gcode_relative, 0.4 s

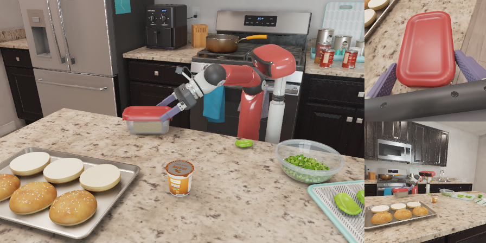R 309 342 985, 71 45 -54, 53 -85 -1, 100. Camera -106 1186 1369, 34 -85 -41, -93 -37 0

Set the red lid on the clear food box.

G91 G1 X-0.6 Y0.2 Z-4.5 A-0.4 B-0.1 C-0.1 S77.7
